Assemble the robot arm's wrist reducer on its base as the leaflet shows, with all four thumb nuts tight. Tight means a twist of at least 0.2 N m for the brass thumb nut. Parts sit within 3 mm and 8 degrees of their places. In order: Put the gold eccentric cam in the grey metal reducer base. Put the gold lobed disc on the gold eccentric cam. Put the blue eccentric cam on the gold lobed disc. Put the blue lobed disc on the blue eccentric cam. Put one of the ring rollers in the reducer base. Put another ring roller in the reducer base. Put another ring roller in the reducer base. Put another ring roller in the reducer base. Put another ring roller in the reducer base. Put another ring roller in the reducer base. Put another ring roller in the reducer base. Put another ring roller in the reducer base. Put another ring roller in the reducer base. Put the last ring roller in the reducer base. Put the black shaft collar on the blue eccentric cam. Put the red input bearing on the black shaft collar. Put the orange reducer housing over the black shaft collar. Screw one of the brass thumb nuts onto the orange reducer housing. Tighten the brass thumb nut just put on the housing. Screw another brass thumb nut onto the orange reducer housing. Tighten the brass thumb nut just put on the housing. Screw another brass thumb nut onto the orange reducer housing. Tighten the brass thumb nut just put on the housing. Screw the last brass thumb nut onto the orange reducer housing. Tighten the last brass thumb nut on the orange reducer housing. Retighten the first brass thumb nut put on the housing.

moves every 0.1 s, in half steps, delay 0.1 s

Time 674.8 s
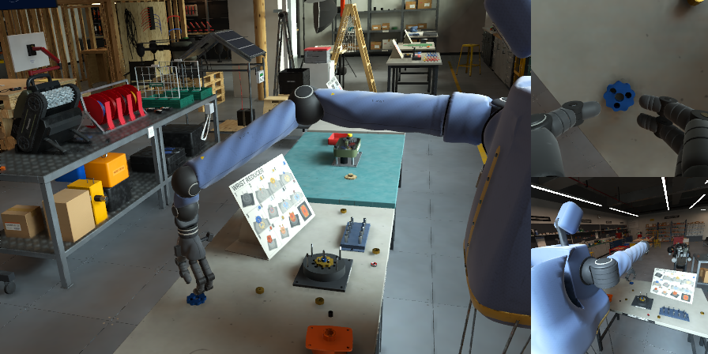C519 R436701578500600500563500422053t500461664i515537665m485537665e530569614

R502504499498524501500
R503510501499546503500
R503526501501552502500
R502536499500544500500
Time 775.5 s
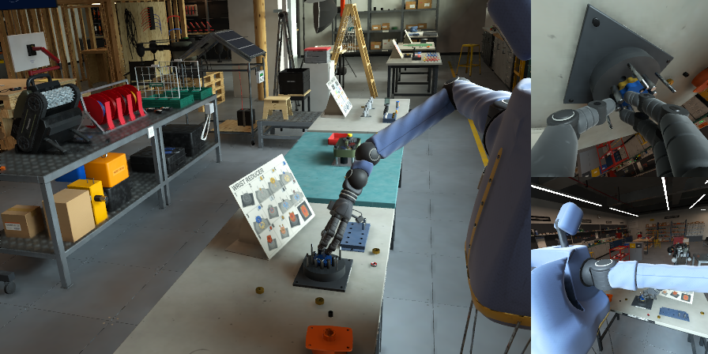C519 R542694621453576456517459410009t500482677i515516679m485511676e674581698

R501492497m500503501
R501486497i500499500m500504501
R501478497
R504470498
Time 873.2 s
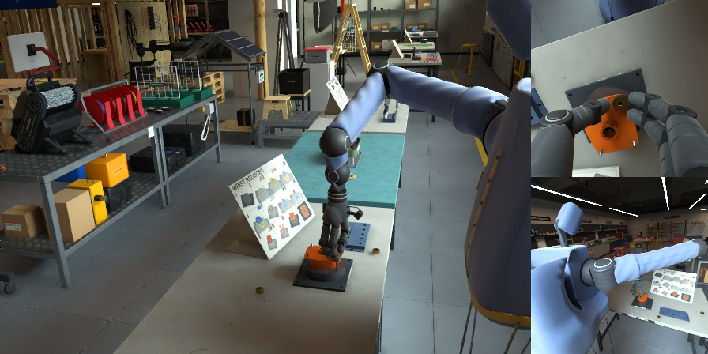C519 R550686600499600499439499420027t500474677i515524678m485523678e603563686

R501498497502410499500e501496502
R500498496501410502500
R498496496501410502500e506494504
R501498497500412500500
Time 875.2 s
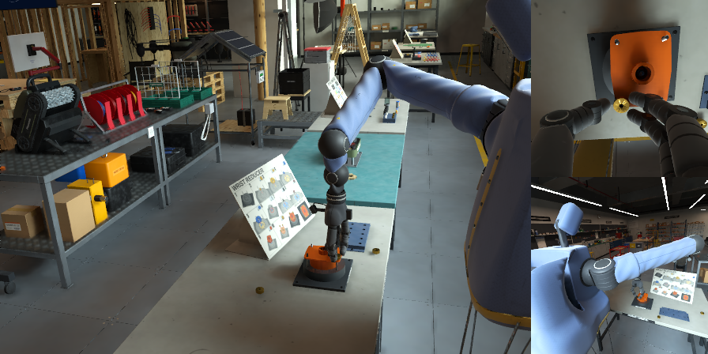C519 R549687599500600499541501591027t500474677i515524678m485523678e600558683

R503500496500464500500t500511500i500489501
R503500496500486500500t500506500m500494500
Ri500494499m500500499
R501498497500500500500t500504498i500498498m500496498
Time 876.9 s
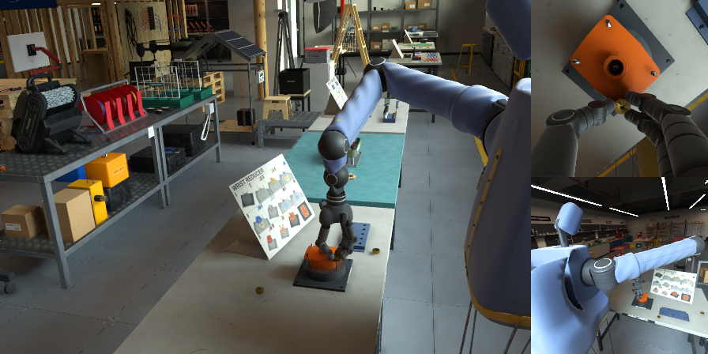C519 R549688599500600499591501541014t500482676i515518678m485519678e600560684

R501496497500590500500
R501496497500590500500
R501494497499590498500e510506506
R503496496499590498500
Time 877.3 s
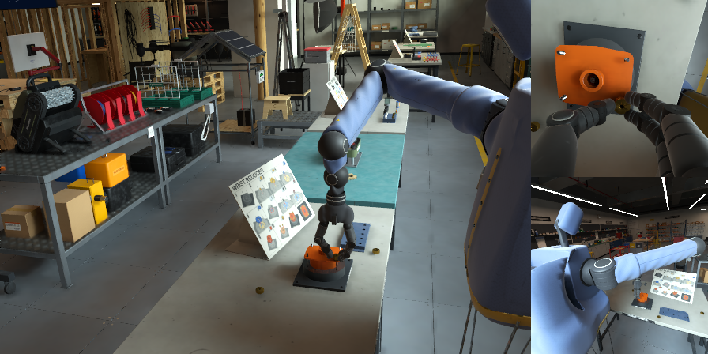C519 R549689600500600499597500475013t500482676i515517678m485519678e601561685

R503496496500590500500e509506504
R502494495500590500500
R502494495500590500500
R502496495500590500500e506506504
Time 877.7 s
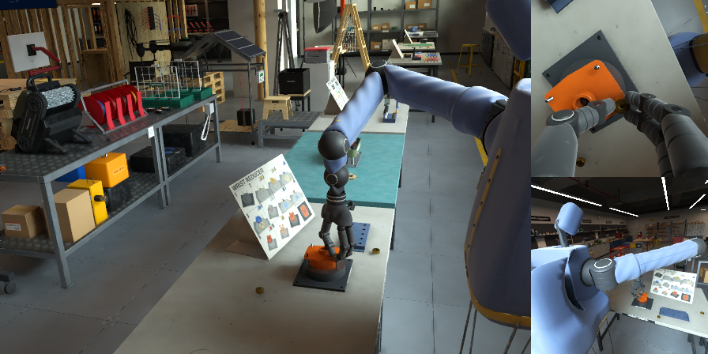C519 R549689600500600499554499416014t500482676i515517678m485518678e601562685

R502496495500590500500
R500494496500590500500
R500494496500588500500e510506506
R500494496498590501500
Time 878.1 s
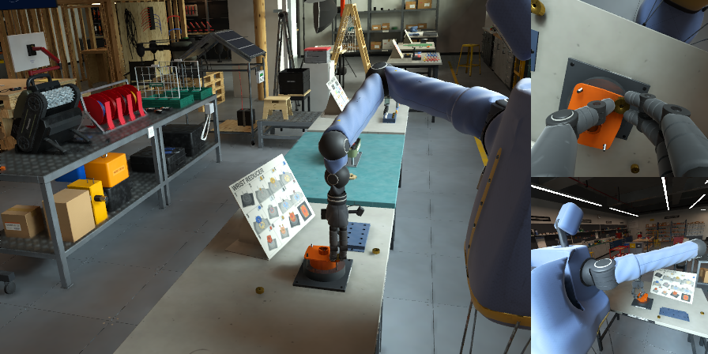C519 R550689600500600499489499401013t500481677i515517678m485518678e602564685

R499494494498590501500e512506505
R500494496500592500500
R499494494500590500500e506504504
R499494494500590500500
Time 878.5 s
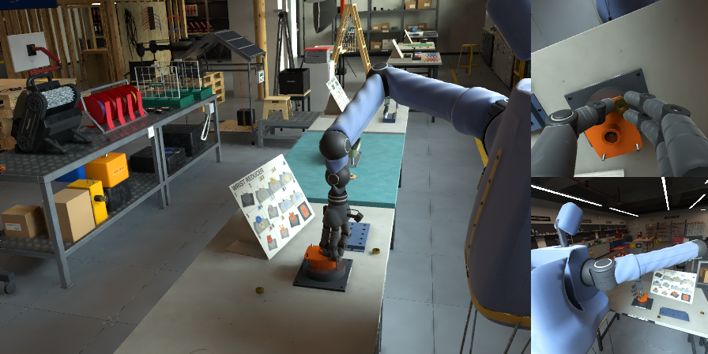C519 R550689600500600499430499429013t500481677i515517678m485518678e602565686

R499494494500590500500
R499494494500586500500e507508505
R500494496500578500500m500494498
R498494496500564500500t500508497i500496498m500496498e510504506
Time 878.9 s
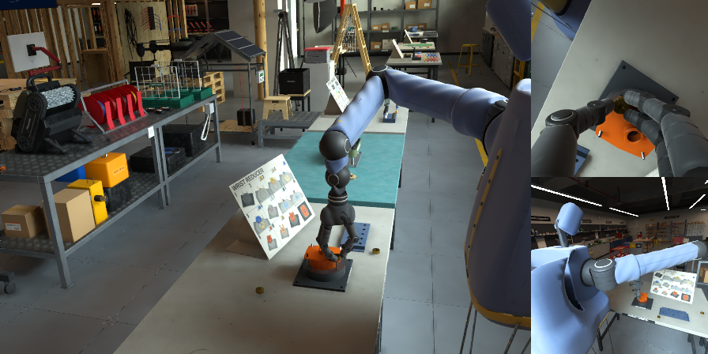C519 R550689599500600499401500487014t500481677i515516678m485517678e602566686

R498494496500538500500t500502500i500499500m500499500
R498494496501514502500t500499500i500501500m500501500
Rt500498500i500502500m500502500
Rt500497499i500504500m500504500
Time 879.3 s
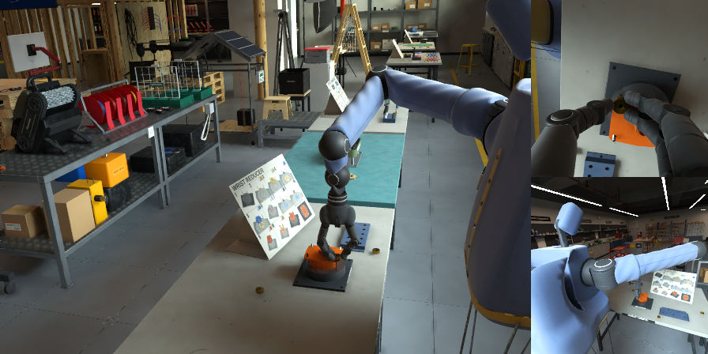C519 R550688599500600499402501518015t500480677i515517678m485518678e602566686

Rt500497499i500506500m500505500
R501498497500500500500t500497499
hold
R504496498500492500500t500499500
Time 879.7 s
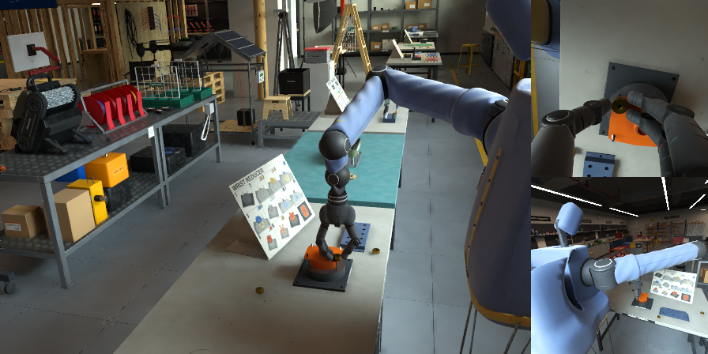C519 R550688599500600499402500518024t500475677i515522678m485523678e602566686

R504494498500468500500e508494503
R502490499500444500500
R502488499500426500500
R502490499500414500500e512494505
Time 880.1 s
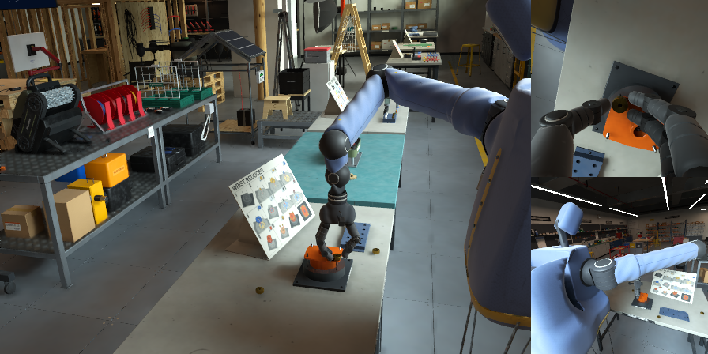C519 R550687599500600499400500496026t500474676i515523678m485524678e602565686

R500494500501410502500e508492503
R500494500501408502500
R499496498500410500500
R499496498502410499500e504496503
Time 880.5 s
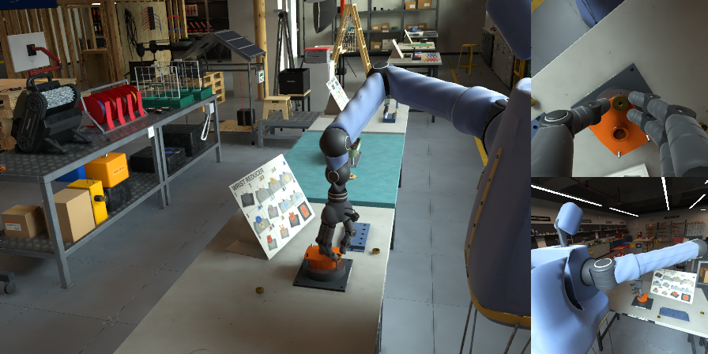C519 R550686600499600499423499436027t500474676i515523678m485524678e603564686

R499498498503410501500
R501496497501410502500e504496500
R501498497500410500500
R501498497500410500500e502496499
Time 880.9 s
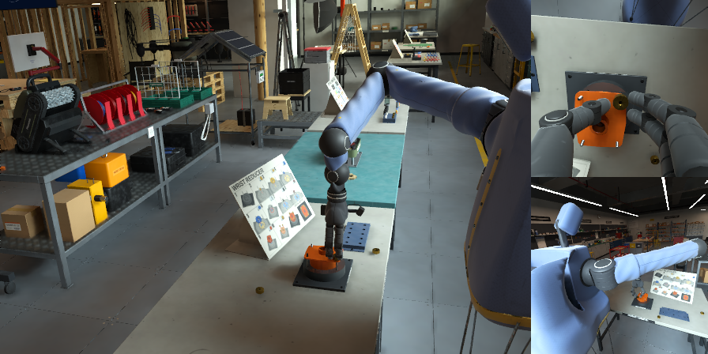C519 R549686600500600499472499404027t500474676i515523678m485524678e603563686

R500498496500410500500
R498496496501412502500
R499498498501410502500e504498500
R501498497501410502500
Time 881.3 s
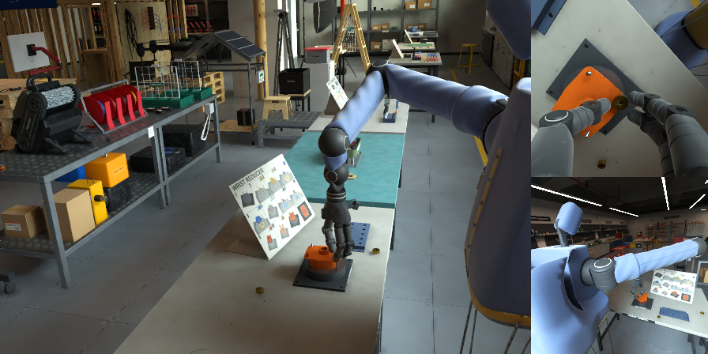C519 R549686600500600499545499411027t500474676i515523678m485524678e602562685

R500496496501410502500
R500496496500412500500e503494501
R500496496502410499500
R500496496501408502500
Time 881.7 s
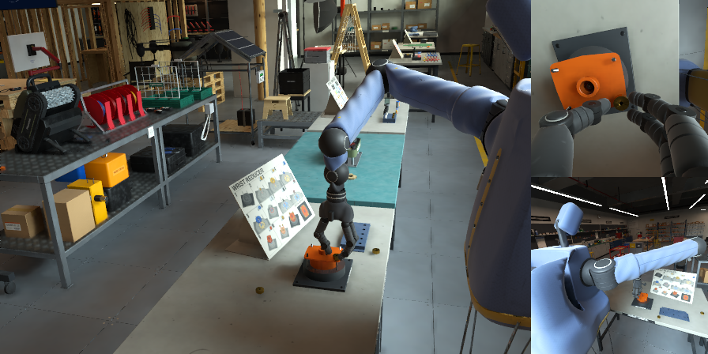C519 R549686600500600499590500457027t500474676i515523678m485524678e602560685

R502498495501410502500e506498504
R503498496501412502500
R502498495500410500500
R502498495500408500500e502496499
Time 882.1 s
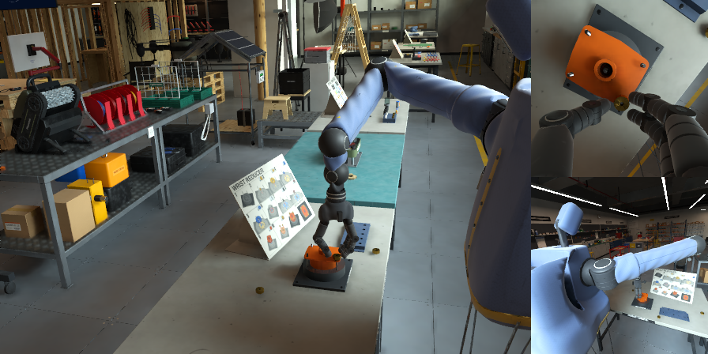C519 R549686599499600499597501523027t500474676i515523678m485524678e601559684

R502498495501410502500
R503498496501410502500
R504502498500410500500e505500502
R504504498500414500500
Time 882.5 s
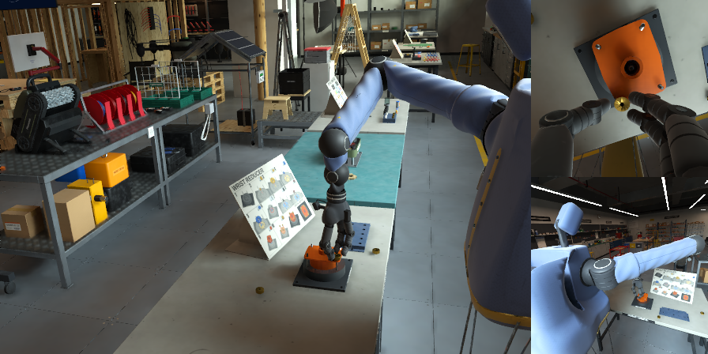C519 R549686599500600499561501579027t500474676i515523678m485524678e600558684

R503506496501424502500
R503504496501438502500t500506500i500494500m500494500
R503502496500464500500i500497500m500496500e503500501
R501498497500488500500t500503499i500497499m500497499
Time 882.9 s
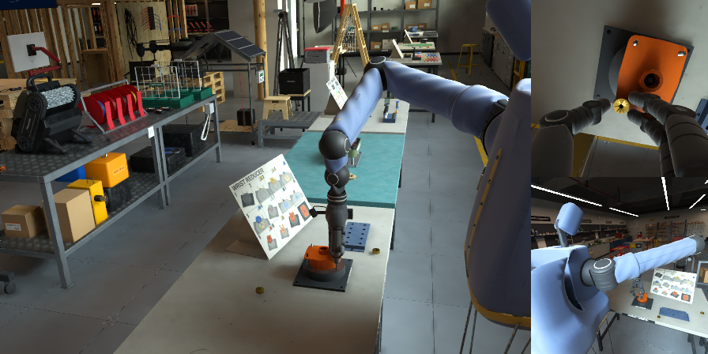C519 R549688599500600499509501600025t500475677i515522678m485523678e600558684

Rt500506498i500495498m500495498
Rt500505498
Rt500503499i500498499m500496499
Rt500503499i500498500m500496499
R501498497500508500500t500504499i500497500m500495499
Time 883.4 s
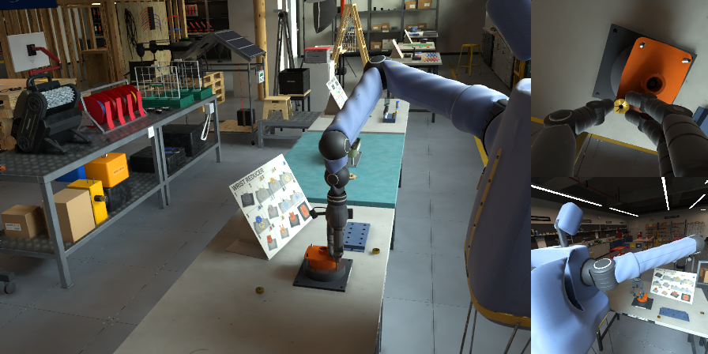C519 R549688599500600499504501600016t500480676i515518677m485520678e600557683

R501498497500530500500
R501498497500556500500t500505499i500496499
R499498498500576500500m500495499e506506504
R499498498500586500500t500506498i500496499m500494499
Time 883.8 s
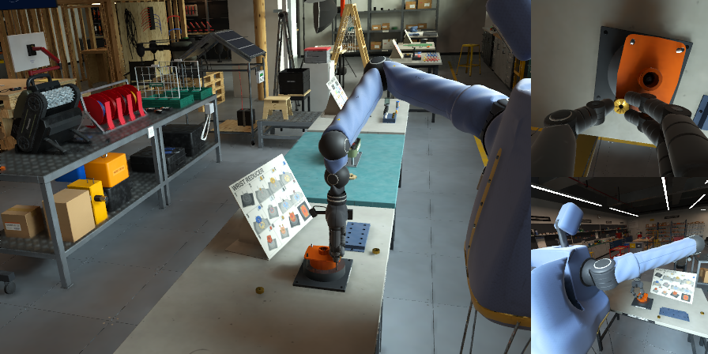C519 R549688599500600499519501598015t500480676i515517677m485519678e600559684

R499498498500588500500t500507497i500495498m500493498
R499498498500590500500t500508497i500494498e507510505
R501498497499592498500
R501498497499592498500e506506504
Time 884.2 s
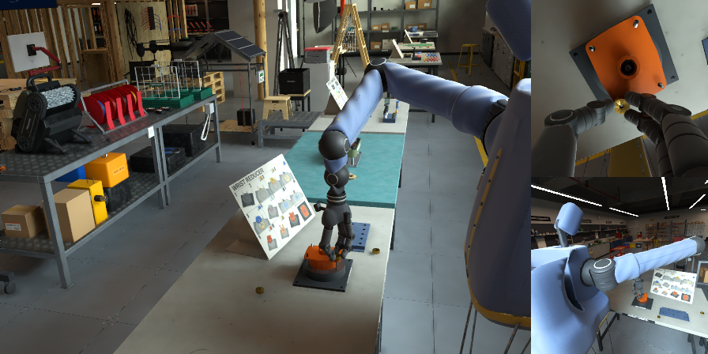C519 R549688599499600499579501562014t500481676i515517677m485519678e600560684

R501498497500590500500m500493497
R501498497502588499500
R501498497500590500500e506510504
R501498497500590500500
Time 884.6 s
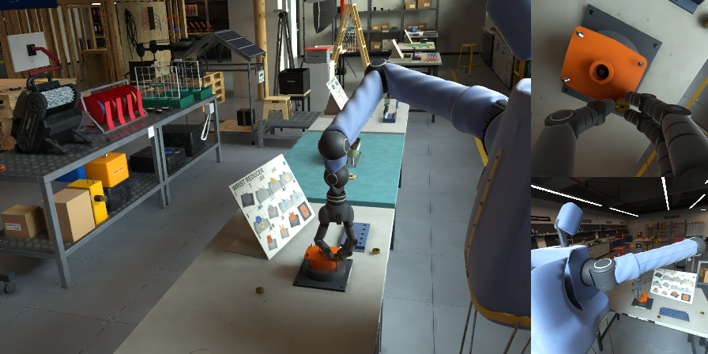C519 R549688599500600499600501507014t500481676i515517677m485518678e600561684

R501496497500590500500
R501498497499590498500e511508508
R501498497499590498500
R503496496500590500500e510506506
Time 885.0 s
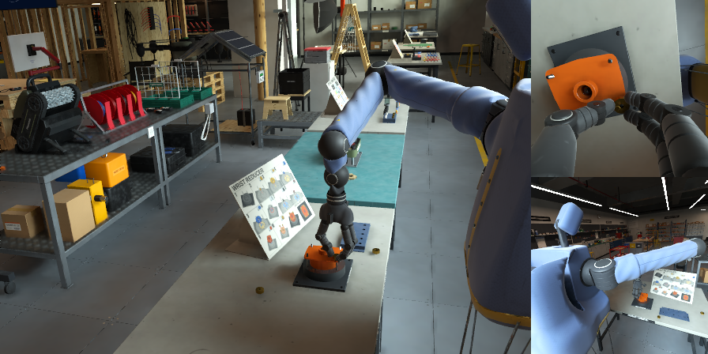C519 R549688600500600499578499437014t500481676i515517677m485518677e601562685

R503498496500590500500
R501498497500592500500e510508506
R500496496500592500500
R502496495500590500500e510508506
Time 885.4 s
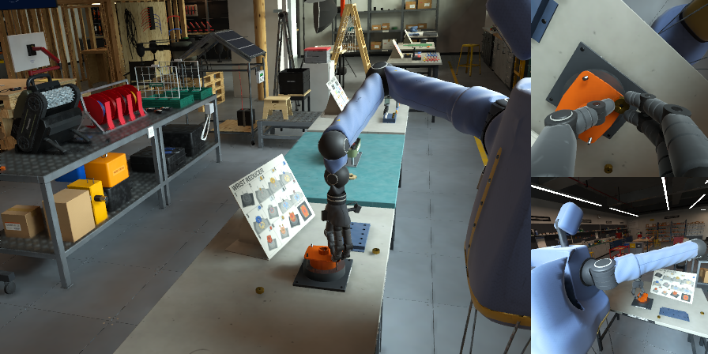C519 R549688600500600499530499404014t500481676i515517677m485518677e602563685

R500498496500590500500
R500498496500590500500e511506508
R500496496498590501500
R500496496498590501500e512506505
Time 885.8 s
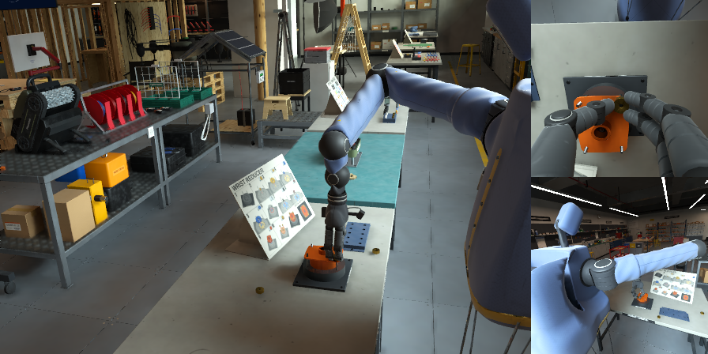C519 R550688600500600499456499410013t500481676i515516677m485517677e602564686

R500498496500590500500
R500498496500590500500
R500496496500590500500e510510506
R500496496500588500500m500496499
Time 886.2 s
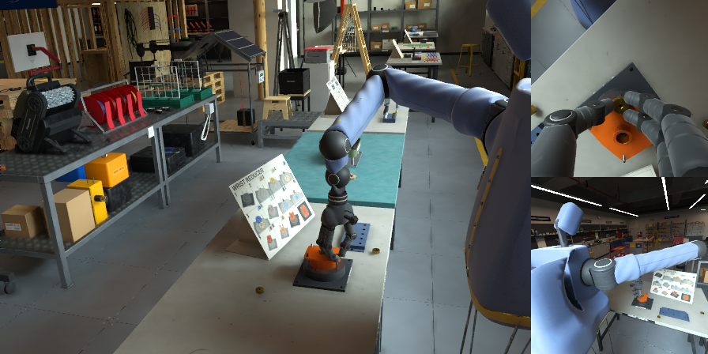C519 R550688599500600499410500457014t500481676i515516677m485517677e602566686

R500498496500578500500e507502505
R500498496500560500500t500505498i500497499m500497499
R498496496500534500500t500501500i500499500m500499500
R499496498500514500500t500499500i500501500m500501500
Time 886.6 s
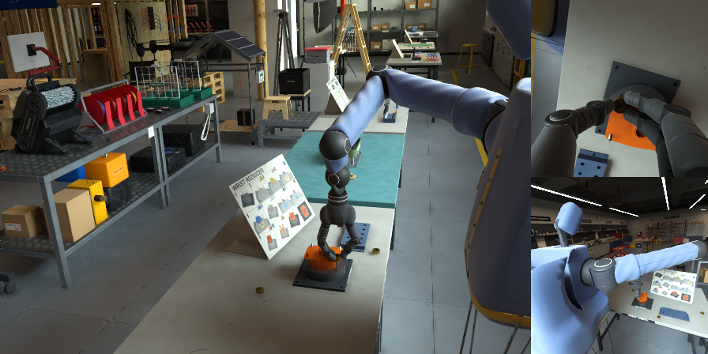C519 R550688599500600499400500508014t500481676i515516677m485517677e602566686

Rt500498500i500503500m500502500
R501498497t500497500i500504500m500504500
hold
hold
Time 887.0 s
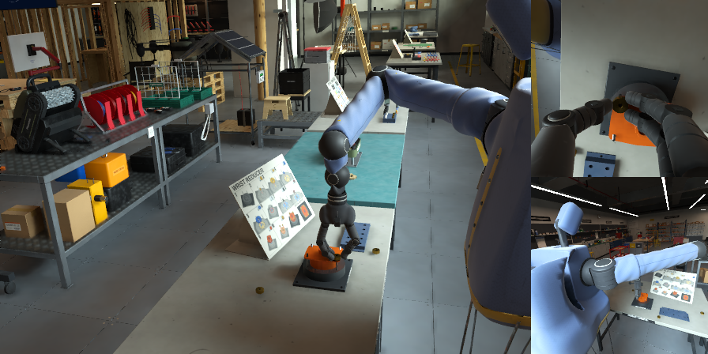C519 R550688599500600499402500518019t500478676i515519677m485519677e602566686

R501492497i500503500
R503484496t500499500m500502500
R503474496
R504468498t500496500i500505500m500504500
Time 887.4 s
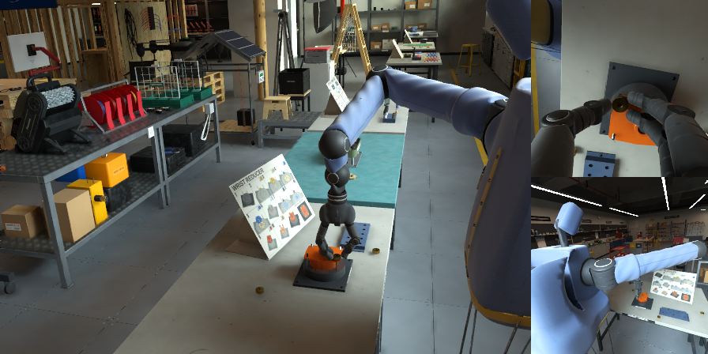C519 R550687599500600499402500518023t500476676i515522677m485522678e602566686

R510464506500494500500e527480509
R520462517500486500500m500503500e543462514
R536470536500472500500e566460520
R553478552500460500500e593482529
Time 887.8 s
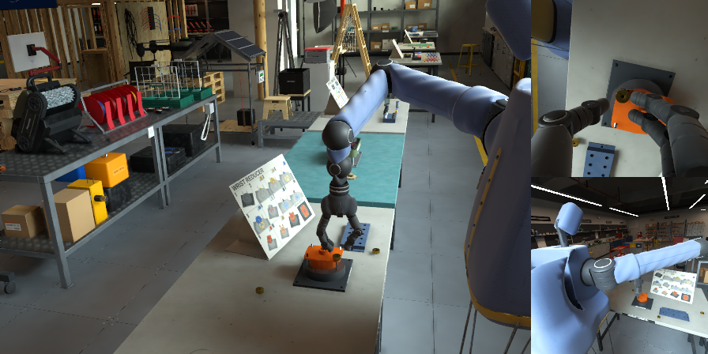C519 R552680601500600499401500513031t500473676i515526677m485525678e607560687

R568492569500450500500e623512539
R576504580502442499500e641530543
R580516583503440501500e648540535
R580522583503438501500e652546526
